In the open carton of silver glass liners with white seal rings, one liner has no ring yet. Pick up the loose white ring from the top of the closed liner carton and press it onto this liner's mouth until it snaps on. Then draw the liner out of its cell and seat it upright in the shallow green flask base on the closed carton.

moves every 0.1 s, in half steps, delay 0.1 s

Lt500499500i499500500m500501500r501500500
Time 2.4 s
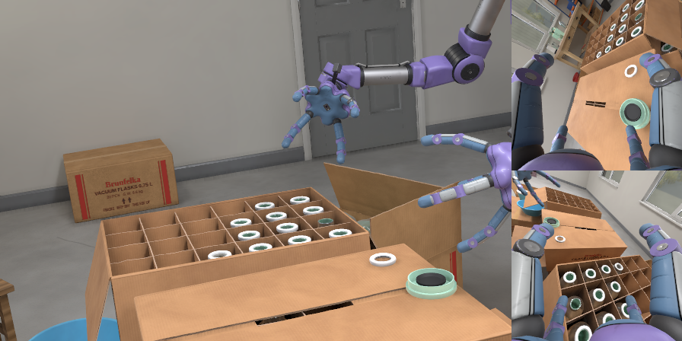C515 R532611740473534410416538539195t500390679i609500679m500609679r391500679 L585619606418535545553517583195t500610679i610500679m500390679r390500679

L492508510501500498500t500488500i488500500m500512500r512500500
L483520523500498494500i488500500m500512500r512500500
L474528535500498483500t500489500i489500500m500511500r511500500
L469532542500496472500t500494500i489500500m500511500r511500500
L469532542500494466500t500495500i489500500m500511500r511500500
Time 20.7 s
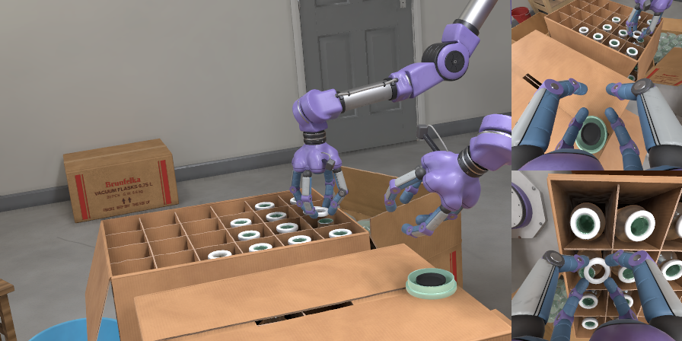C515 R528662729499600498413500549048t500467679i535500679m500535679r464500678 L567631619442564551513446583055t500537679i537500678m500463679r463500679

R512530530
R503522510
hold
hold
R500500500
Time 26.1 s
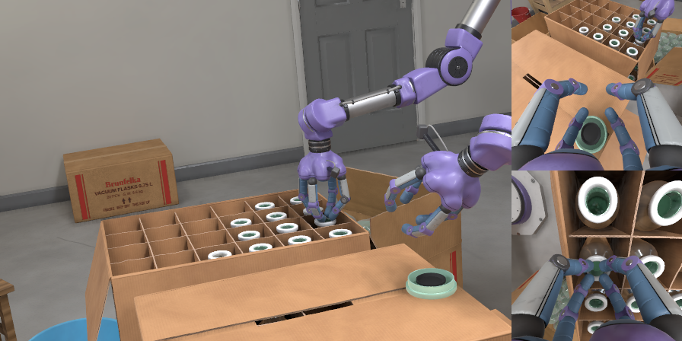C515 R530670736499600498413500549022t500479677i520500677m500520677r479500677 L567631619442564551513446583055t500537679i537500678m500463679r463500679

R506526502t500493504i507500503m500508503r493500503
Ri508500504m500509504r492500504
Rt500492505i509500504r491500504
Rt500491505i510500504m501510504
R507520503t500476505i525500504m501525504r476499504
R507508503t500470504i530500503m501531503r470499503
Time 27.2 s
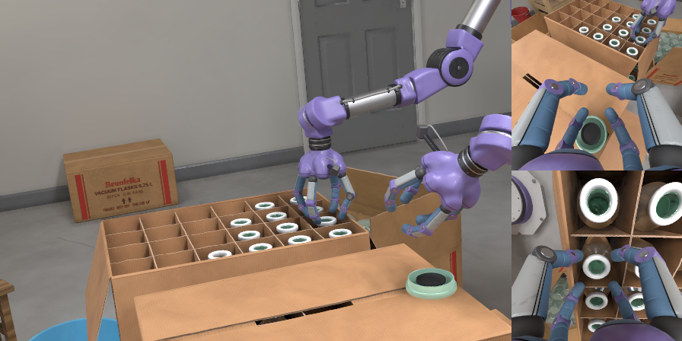C515 R531669736499600498413500549073t500454679i546500680m500547679r449500679 L567632619442564551513446583055t500537679i537500678m500463679r463500679

Rt500536481i451500470m500451471r554500470
R498504499t500537478i451500466m500450466r553500465
R498510499t500489507i513500510m500513509r487500509
R498514499t500475514i530502518m500529517r469501518
R500514496t500476513i531502517m500529516r469502517
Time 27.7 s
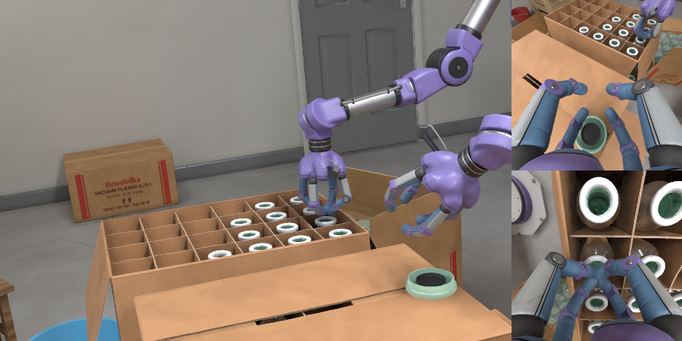C515 R531670736499600498413500549017t500478670i513499666m500515667r486499666 L567632619442564551513446583055t500537679i537500678m500463679r463500679

R498514493m500517507
R501522492i511500504m500510504r489500504
R502528490i504500502m501511505r489500505
R504534491m502513505r487500506
R507536492m503515506r486500507
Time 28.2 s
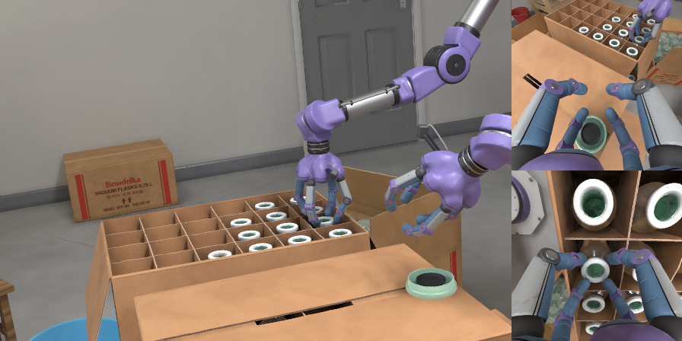C515 R529671735499600499413499549052t500460679i540500679m498532675r467500674 L567631619442564551513446583055t500537679i537500678m500463679r463500679

Rm503516506r485499508
Ri499500500m504517507r484499509
Rm505518507r482498509
Rm504514505r481499510
R508534495m499497499r483502510
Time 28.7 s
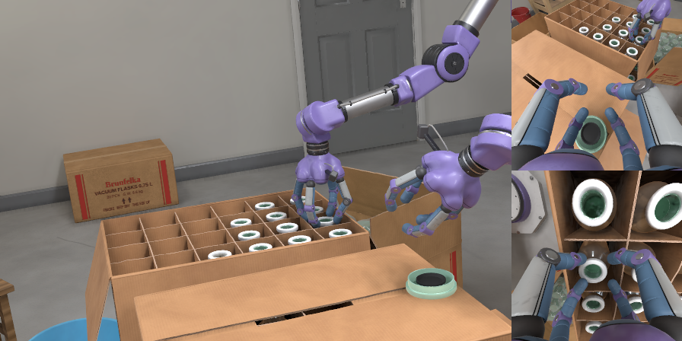C515 R529671734499600501413499549068t500460679i540500679m502548682r463497675 L567631619442564551513446583055t500537679i537500678m500463679r463500679

R509528499t500498500i502500499m498493497r482503509
R511516504493500502500i502500500m498493497r481503509
R511510506t500499500
R509504510r482503507
R506500513r482503506 L500500500
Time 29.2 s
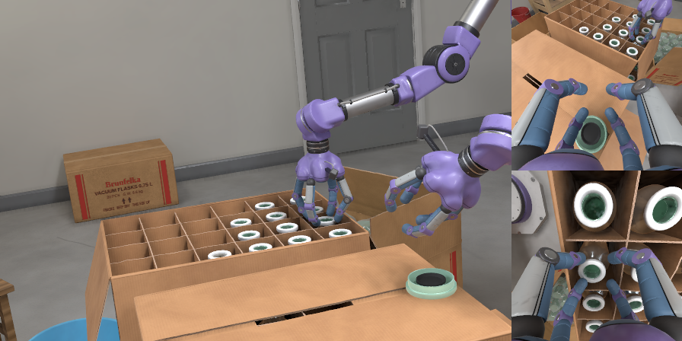C515 R529669734500600500413500549063t500459679i541500679m500542679r459499681 L567632619442564551513446583055t500537679i537500678m500463679r463500679

R505498510r494501501
Rr507499496
R499496502r509499495 L500500500
Rr509500495
Rr506500497
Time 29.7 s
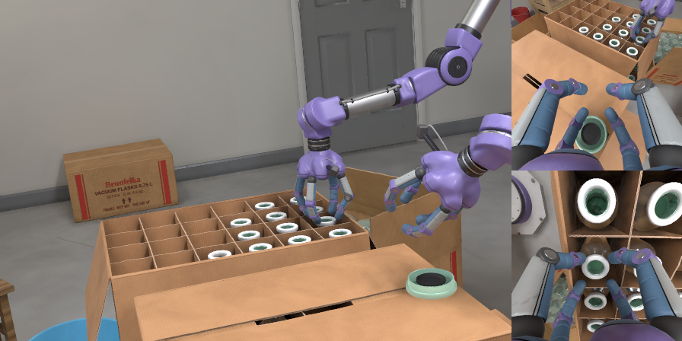C515 R530669736499600498413500549063t500459679i542500679m500542679r454500681 L567631619442564551513446583055t500537679i537500678m500463679r463500679

hold
hold
R500502500
R502506501
R503510503
R503512503
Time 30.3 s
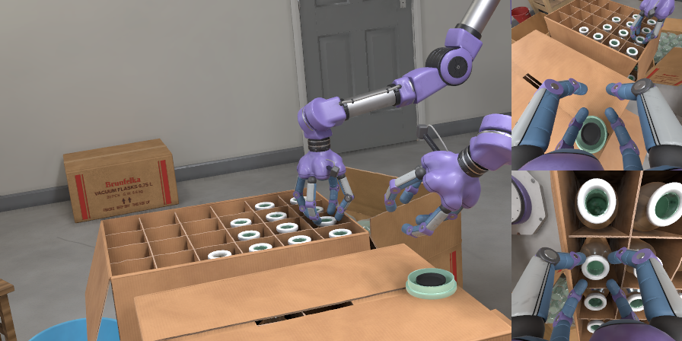C515 R530670736499600498413500549063t500459679i542500679m500542679r458500679 L567631619442564551513446583055t500537679i537500678m500463679r463500679

R502512501
R499512497
R500510496
R500512496
R500512494r499498501
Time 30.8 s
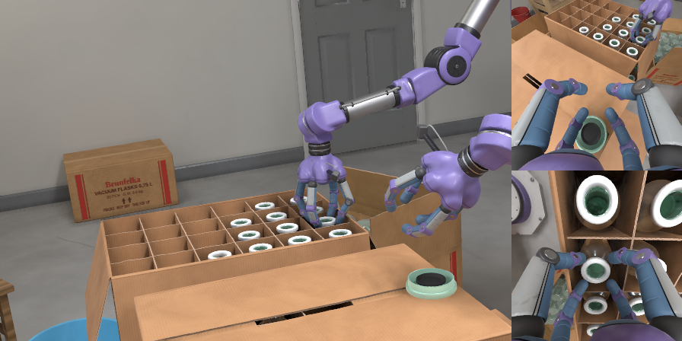C515 R530672736499600498413500549063t500459679i542500679m500542679r460502678 L567631619442564551513446583055t500537679i537500678m500463679r463500679

R501512492
R501512492r498497501
R501510492r498496501
R500508494
Rr498495500
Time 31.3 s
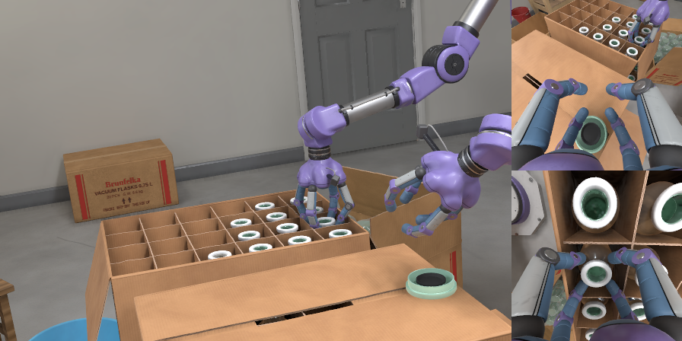C515 R530675734499600499413500549062t500459679i541500679m498541679r459502679 L567631619442564551513446583055t500537679i537500678m500463679r463500679

hold
Rm503501501
hold
Rt500504500i495501499m503497500r503497500 Lt500505500i505500500m500495500r495500500
R501506496t500510500i495501500m502495500r510498500 Lt500517500i517500500m500483500r483500500
R501510496i495500500m502495500r510499500 Lt500528500i528500500m500472500r472500500
R501508498t500499500i495500500m501500500r499500500 Lt500535500i536500500m500464500r464500500
R500508500t500501498i495500498m501495498r502501498 Lt500537500i539500500m500461500r461500500
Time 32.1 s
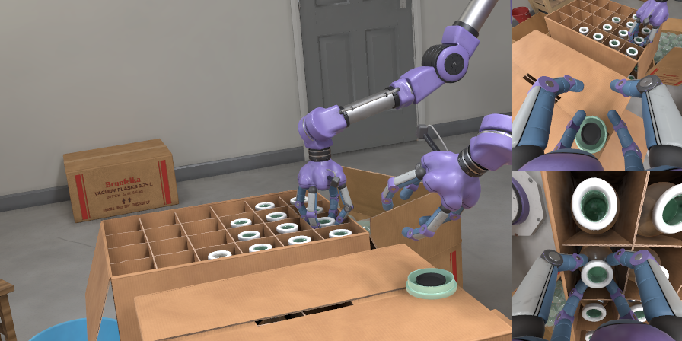C515 R530676734499600498413500549053t500465679i538500679m499538679r465500679 L567631619442564551513446583084t500553679i551500679m500449679r449500679

Rt500503498i491500496m501491496r504500497
R500504500t500508497i490500495m501489496r510499496
hold
Ri493500497m500493497
R500484500
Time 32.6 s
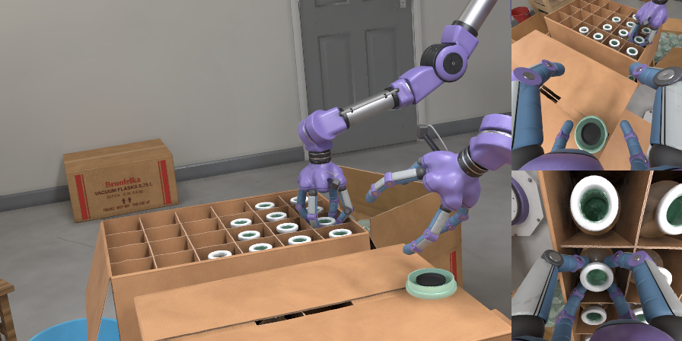C515 R530677734499600498413500549044t500468677i531500677m500532677r468501677 L567631619442564551513446583159t500589679i589500679m500411679r411500679

R500464500i495500498r506500497
R500440500m499495498
R501420503 L499500502
R501406503m498495498 L492502516
R500400500 L483502534501500503500
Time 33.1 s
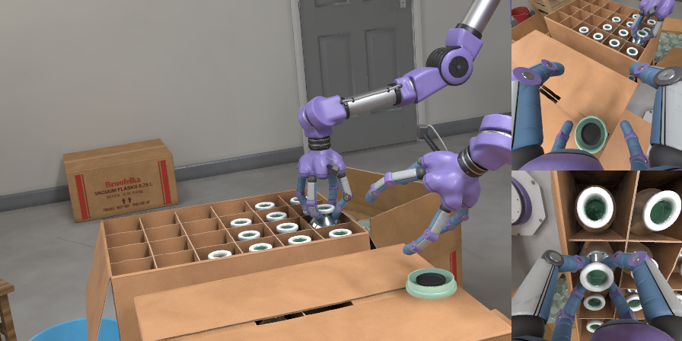C515 R530666734499600498413500549043t500468677i531500676m500531677r469500677 L567631619442564551513446583159t500589679i589500679m500411679r411500679

R500398500 L475504555504498506500
R499398502 L470504568507498509500
R501400503 L467506575512498513500
R499402502i496499499r507501497 L465506574514496518500
R499406502 L465508574516494521500
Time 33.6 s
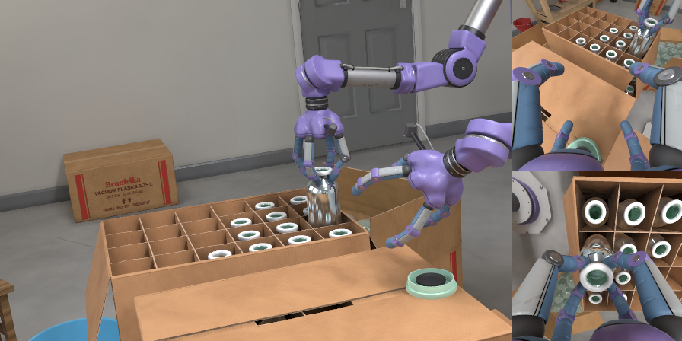C515 R530639734498600498413499549043t500468677i531500676m499531677r469500677 L560632634438557553516442580159t500589679i589500679m500411679r411500679

R498412499 L465508574517494522500
R494426481 L465506574517496522500
R490440458501496498500 L465506574517496522500
R484462436501490498500 L461508573517494522500
R483480421501482498500 L460512572516494519500
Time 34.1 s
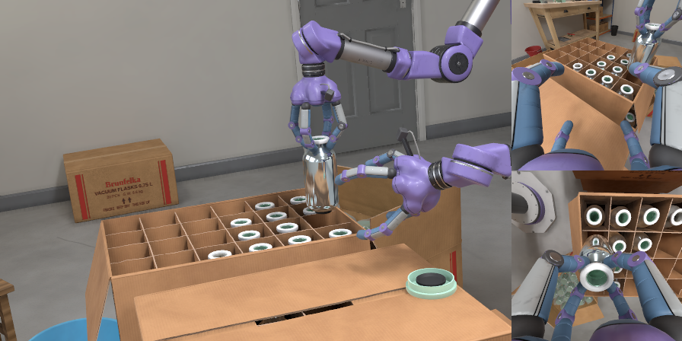C515 R530618730499600498412500548043t500468677i531500677m500531677r469500677 L550633654426535558525434571159t500589679i589500679m500411679r411500679

R481490409503474499500t500504498m498495498 L456514571513496516500
R479490404502470501500 L454514566510498512500
R479490404501470503500r506501498 L451516561505498508500
R479490404501470503500 L450516554503500503500
R480490407500478500500 L456516541
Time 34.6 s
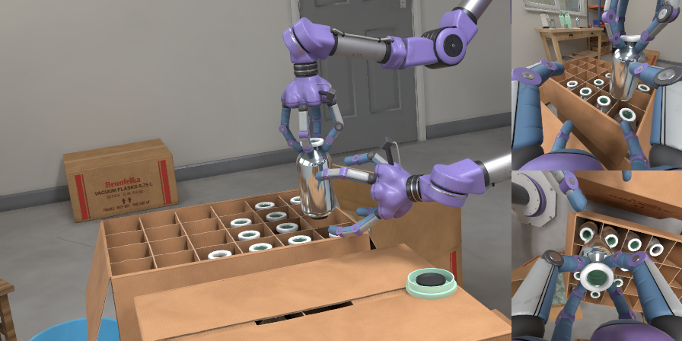C515 R524615707500600500404500527043t500468677i531500677m499532677r469500677 L537637673421518558532431565159t500589679i589500679m500411679r411500679

R481490416499486502500 L468512527500500500500
R486492437499492502500 L484506513
R490494458 L496502505
R493498480
hold
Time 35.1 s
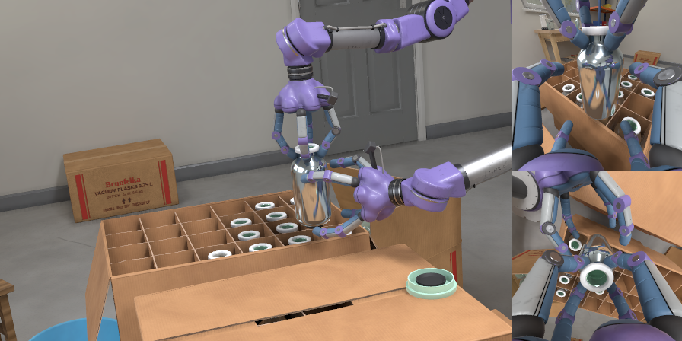C515 R520613687500600501401500514043t500468677i531500677m499532677r469500677 L530639679421517558532430564159t500590679i589500679m500411679r411500679

Ri497499499m498494498r507502497
R500498500
hold
Rm497494497
hold
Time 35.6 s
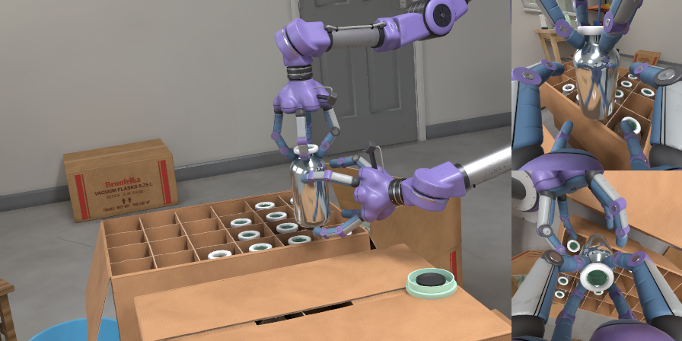C515 R520613687500600500401500515043t500468677i531500677m499532677r469501677 L530639679421517558532430564159t500590679i589500679m500411679r411500679

hold
L488500510t500494500i495500500m500505500r505500500
L473500520501500498500
L465498525i495500500
L467500526499500497500t500500499i497500500m500503500r503500500
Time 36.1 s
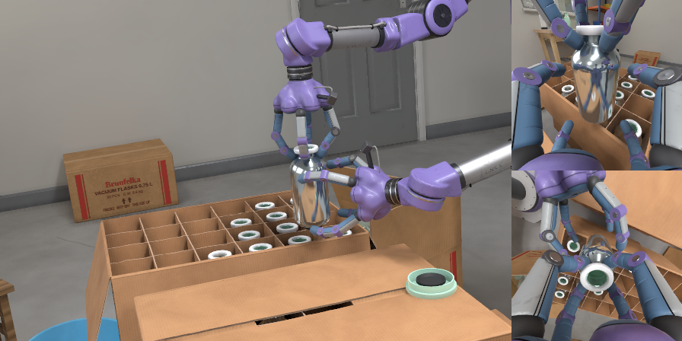C515 R520613687500600500401500515043t500468677i531500677m499532677r469501677 L527639681421517558532430564152t500585679i586500679m500414679r414500679

L470500523t500497500i492500501m500507501r507500501
L477500517t500503500i497500500m500502500r502500500
L488500508t500497500i493500500m500507500r507500500
Lt500501500i503500500m500497500r497500500
Lt500499500i504500500m500497500r497500500
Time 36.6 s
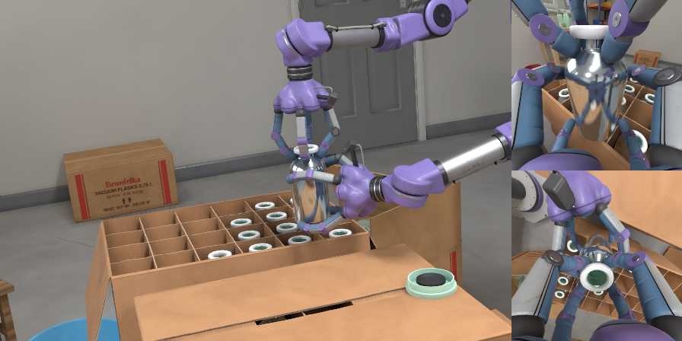C515 R520613687500600500401500515043t500468677i531500677m499532677r469501677 L520639686421518558532430564146t500584679i580500679m500419679r419500679

hold
Lt500493500i494500500m500506500r506500500
Lt500487500i489500500m500511500r511500500
Lt500488500i489500500
Lt500492500i488500500m500511500r511500500
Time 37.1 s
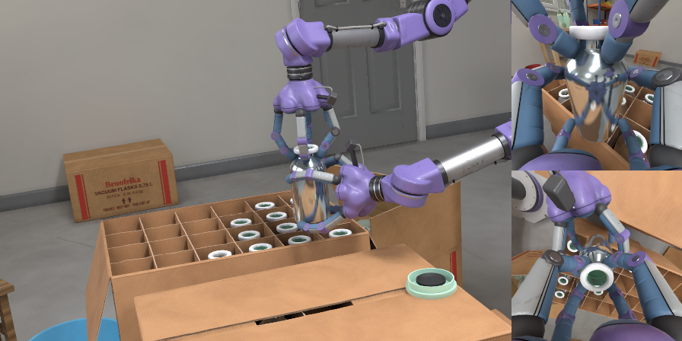C515 R520613687500600500401500515043t500468677i531500677m499532677r469501677 L521639686421518558531430564136t500578679i578500679m500422679r422500679

Lt500508500i501500500m500505500r511500500
Ri497500499 Lt500506500i498500500m500502500r502500500
Lt500499500i491501499m500509499r508499499
Lt500490500i482500498m499517498r515499498
Lt500488499i480500497m499519497r519499497
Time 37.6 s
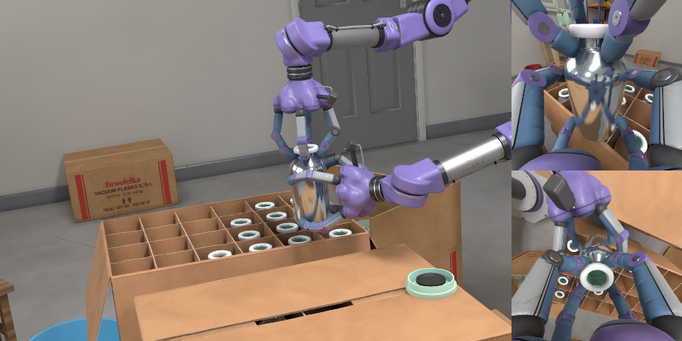C515 R520613687500600500401500515043t500468677i531500677m499532677r469501677 L521639686421518558531430564131t500578679i573500679m501427679r428501679

L500498500500500500500t500492499i482501498
Rr508502497 Li484503498
Ri498499499
Lm498517498r518497498
Li485504498
hold
hold
Rm498494498
Rt500504498 Li485505498r517496498
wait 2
R500498500
hold
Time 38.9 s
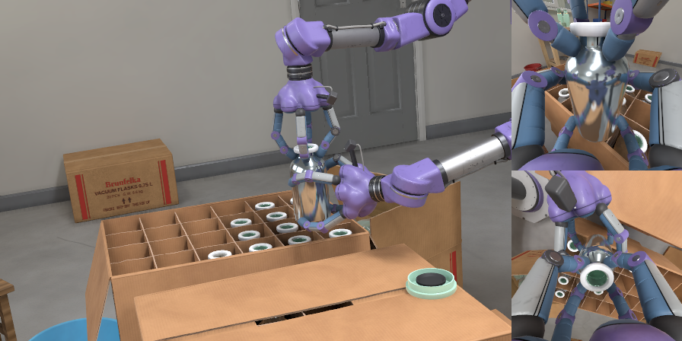C515 R520613687500600501401500515043t500469677i531500677m499531677r469501677 L520639686421519558531430564124t500573679i569498678m501430679r430502679

Li485505498m497517498r517495498
hold
R500498500
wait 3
Li485506498m496516498r517494498
R500500500t500502500i499500500m499497499r504501499
Rt500501500i499500500m500499500r501500500
Rt500498500i502500500m500502500r498500500
Rt500496500i504500500m500504500r496500500
Rt500489500i512500500m500511500r489500500
Rt500488501i512500501m501512501r487500501
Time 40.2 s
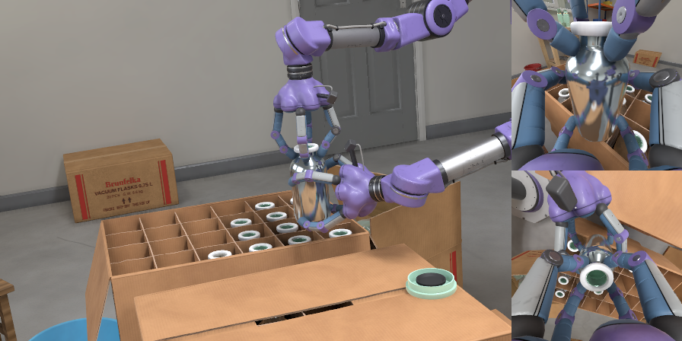C515 R520612687500600500401500515047t500466677i532500677m499533677r467501677 L520639686421518558531430564124t500573679i569499678m501430679r430501679

Rt500491501r490500501 L500498500m495516498
Ri505500501m501505501
R500490500t500499501i503500501
R500468500498500499500m500501501r499499501
R497446507497500501500
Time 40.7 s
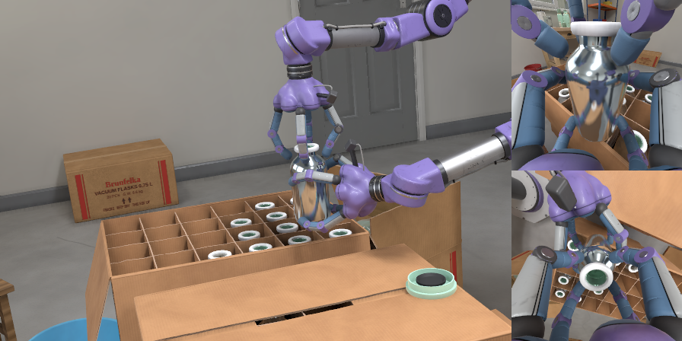C515 R520612687500600500401500515070t500455678i544500678m500545678r455501678 L521639686421518558531430564124t500573679i569499678m501430679r430501679

R490430526495500507500
R484442543491500512500 L504498495
R478470558488502519500 L511500483
R478494564486502525500 L521500467i485507498m494516498r517493498
R480502565486500531500 L531498452
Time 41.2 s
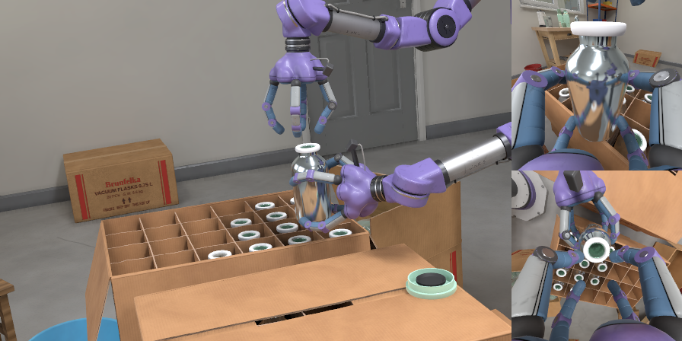C515 R516598694491599493402492515071t500455679i545500678m500546679r454500679 L522639685421518558531430564124t500573679i569499678m501430679r430501679

R479504567488500532500 L542498439500498500500
R476504570489502530500 L552496426500496500500
R476502568490502526500 L556496421500496500500
R480500557494502517500 L557494417501496503500
R486500537497500507500 L555494416501494503500
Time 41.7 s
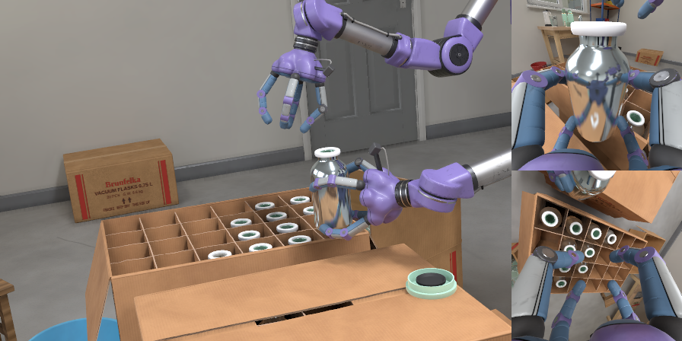C515 R509598712465592482407468519071t500455679i545500678m500546679r454500679 L533639667420519556529430565124t500573679i569499678m501430679r430501679

R494500517 L557494417499492502500
L557492417499492502500
L557492417502494501500
L557494417502494501500
L557494419499492502500
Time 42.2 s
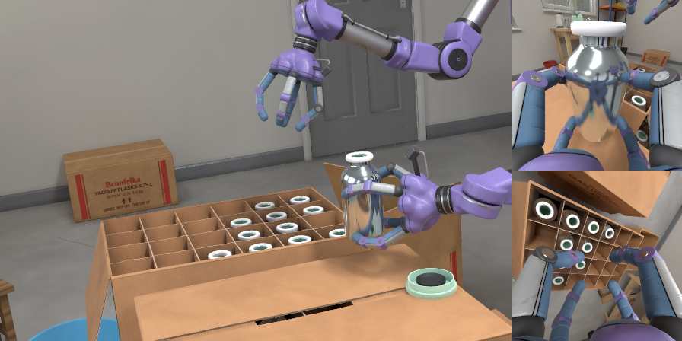C515 R508598717462590480408465519071t500455679i545500678m500546679r454500679 L549637645416518551526430567124t500573679i569499678m501430679r430501679

L557492419499492502500
L555492416501494503500m493516498r518493498
L555494416501496503500
L555498416500496500500
L553504424500496500500
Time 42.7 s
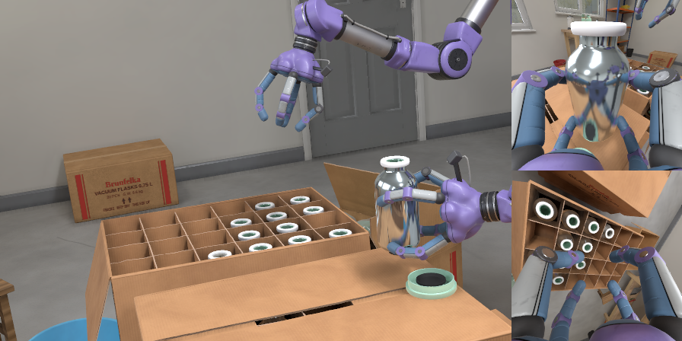C515 R508598717462590481408465519071t500455679i545500678m500546679r454500679 L564635622413517547523430568124t500573679i569499678m501430679r430501679

L543514437
L532520455
L518520470
L510516485
hold
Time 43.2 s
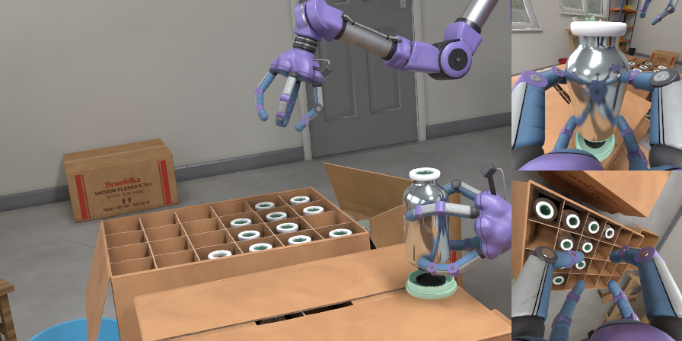C515 R508598717462590481408465519071t500455679i545500678m500546679r454500679 L575638607413517545521430568124t500573679i569499678m501430679r430501679

L501500498
hold
L500500500
hold
Li486507499
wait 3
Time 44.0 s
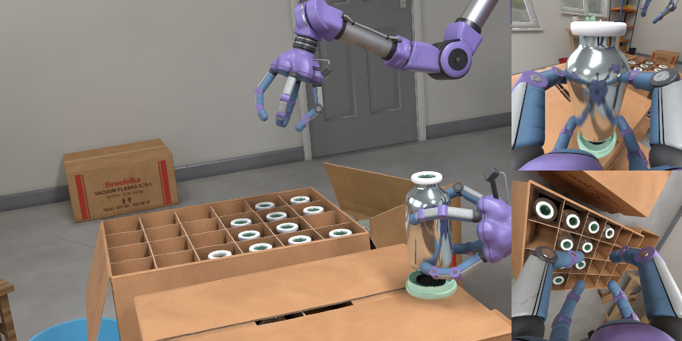C515 R508598717462590481408465519071t500455679i545500678m500546679r454500679 L575639606412517545521430568124t500573679i569499679m501430679r430501679

hold
L500500500
L500502500
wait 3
L500500500
L502504501
L501508503
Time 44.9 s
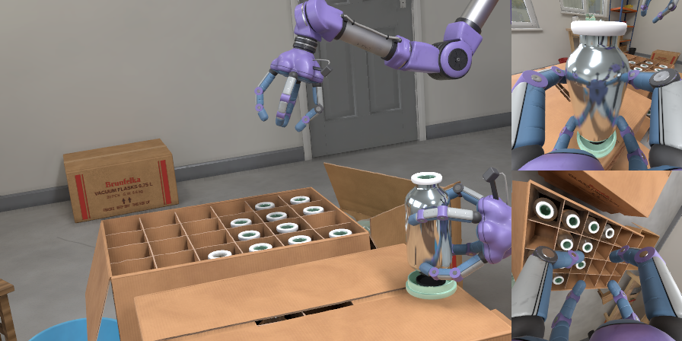C515 R508598717462590481408465519071t500455679i545500678m500546679r454500679 L575640606412517545521430568124t500573679i570500679m500430679r430501679

L499510502i485506498m495516498r518494497
L500510500
L500510500
L500512500
L500510500
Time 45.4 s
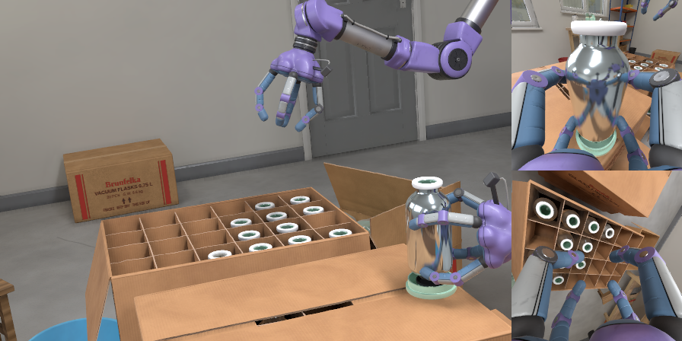C515 R508598717462590481408465519071t500455679i545500678m500546679r454500679 L575643606412517545521430568124t500573679i570500679m500430679r431501679

L500510500
L500510500
L500510500
L500510500
L500498500m496515498r517495498
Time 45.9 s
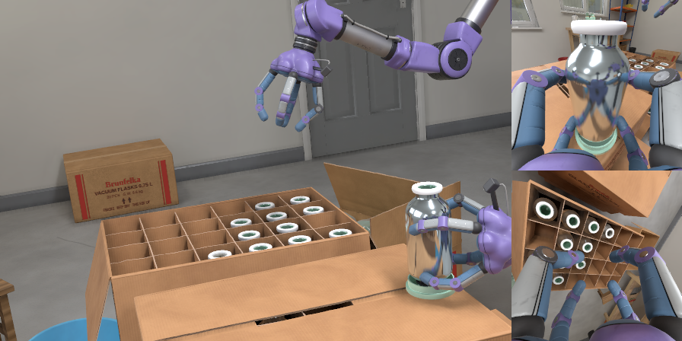C515 R508598717462590481408465519071t500455679i545500678m500546679r454500679 L575645606412517545522430568124t500574679i570500679m500430679r431501679

hold
hold
L500500500
hold
hold
Lt500494500i488503499m497511499r512496499
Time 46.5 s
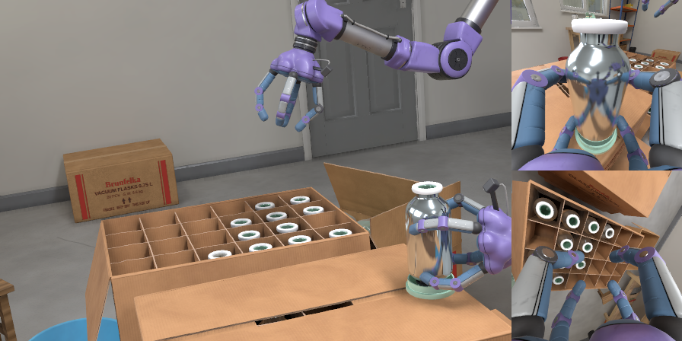C515 R508598717462590481408465519071t500455679i545500678m500546679r454500679 L575645606412517545521430568124t500574679i570501679m501431679r431501679

L500500500t500498500i496501500m499504500r504499500
Lt500501500i501500500m500499500r499500500
Lt500503500i503501500m500497500r497500500
Lt500505500i505501500m500495500r495499500
Lt500518500i518501500m499481500r480499500
Li520500500m499481500r480498500
Lt500510500i514500500m499486500r486499500
Lt500501500i504499500
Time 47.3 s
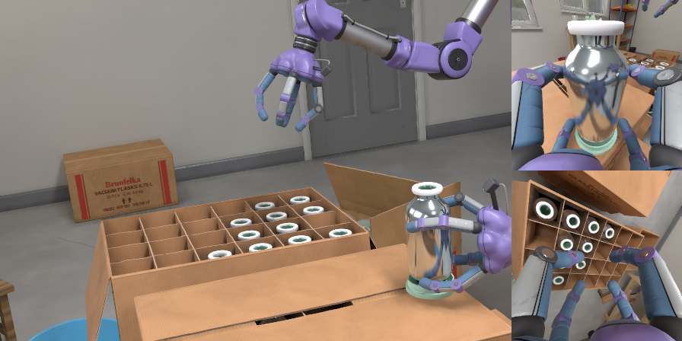C515 R508598717462590481408465519071t500455679i545500678m500546679r454500679 L575645606412517545521430568155t500589679i586501679m500415679r415501679

Lt500498500
hold
hold
L503500499
L514498492
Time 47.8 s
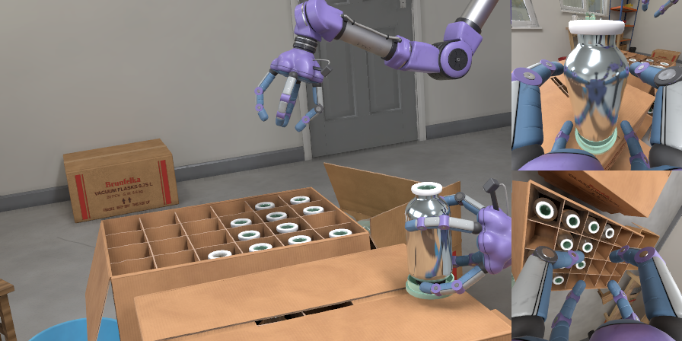C515 R508598717462590481408465519071t500455679i545500678m500546679r454500679 L575645606412517545521430568160t500590679i590500679m500410679r410500679

L527492485
L545486477
L560480472498500499500
L567466465495500492500
L567452464493500485500
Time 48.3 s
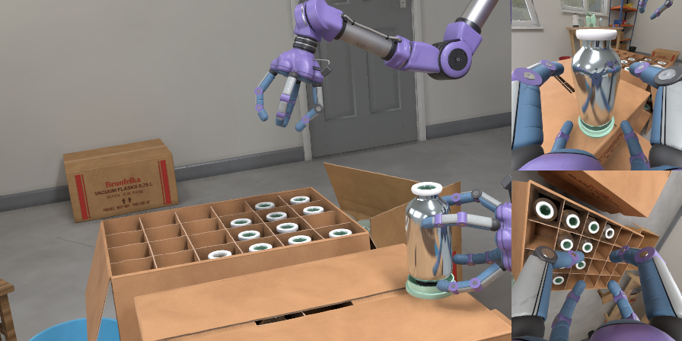C515 R508598717462590481408465519071t500455679i545500678m500546679r454500679 L585643601412518545521431569160t500590679i590500679m500410679r410500679

L559444469491500484500
L550444476491502484500
L536456484495502490500
L524470488
L513484494500500500500
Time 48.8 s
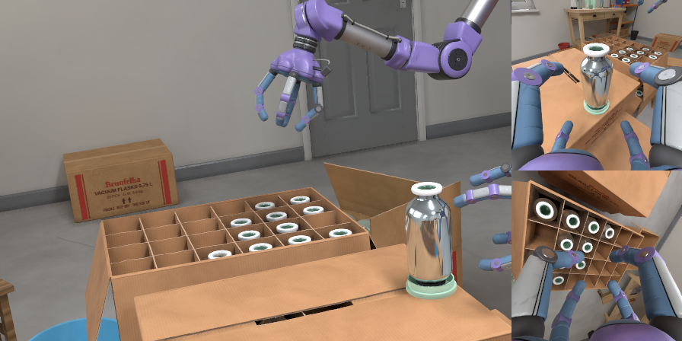C515 R508598717462590481408465519071t500455679i545500678m500546679r454500679 L599630594416534543511433574160t500590679i590500679m500410679r410500679

hold
L500500500
hold
hold
hold
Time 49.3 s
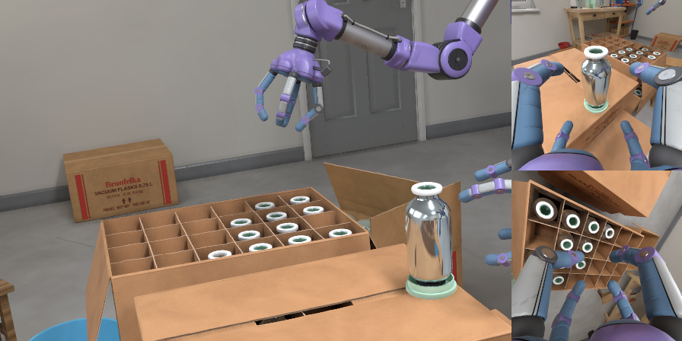C515 R508598717462590481408465519071t500455679i545500678m500546679r454500679 L601628593416534543511433574160t500590679i590500679m500410679r410500679

hold
hold
hold
hold
hold
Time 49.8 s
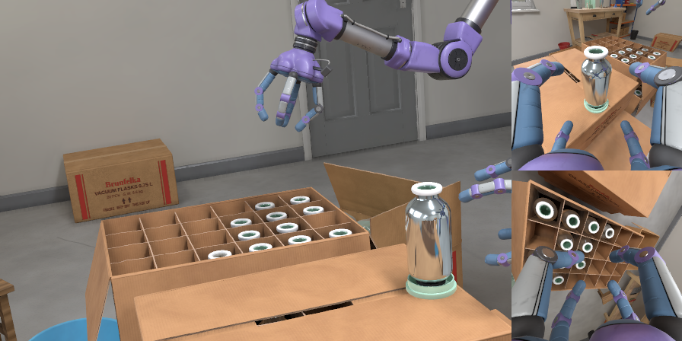C515 R508598717462590481408465519071t500455679i545500678m500546679r454500679 L601628593416534543511433574160t500590679i590500679m500410679r410500679

hold
hold
hold
hold
hold
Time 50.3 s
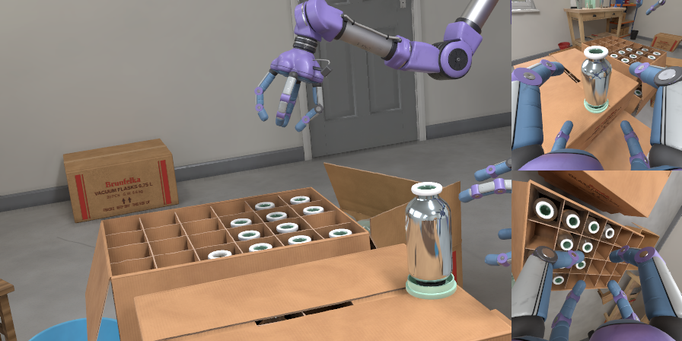C515 R508598717462590481408465519071t500455679i545500678m500546679r454500679 L601628593416534543511433574160t500590679i590500679m500410679r410500679

done
